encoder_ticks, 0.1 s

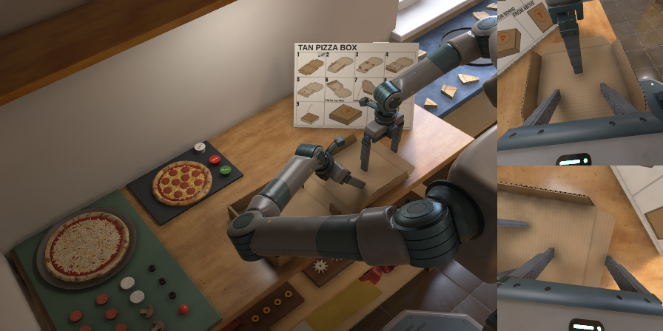R joints 86 39 -111 111 -102 69 76, 534 -189 14, 0 2 -100, -3 -100 -2, 128. L joints 61 30 -83 103 -100 50 -26, 539 -53 19, -2 -65 -76, -100 3 0, 100. Torso joints 717. Base. Camera -257 834 1279, 59 -38 -71, -61 -79 -9
3025,2496,791,3315,890,2830,2916,128,2737,2387,1102,3216,911,2616,1751,100,717,0,0,2048

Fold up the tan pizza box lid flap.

3030,2494,800,3318,901,2828,2915,128,2730,2379,1094,3204,899,2613,1750,100,715,0,0,2048
